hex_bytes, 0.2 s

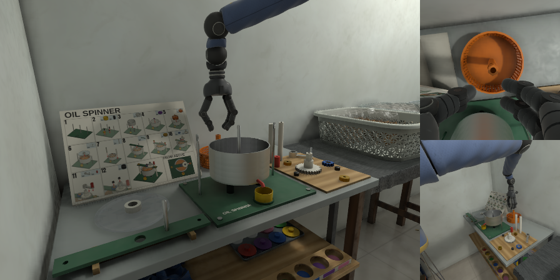R 28 185 933, 1 100 -1, 96 0 29, 38, tips 0 -33 177, 15 27 178, -15 27 178. Base. Camera 353, -1 25 97, 100 4 0

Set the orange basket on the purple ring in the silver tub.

8EB80A870818818800C8B8008277FF8007EF7F98007FA7FF800800800
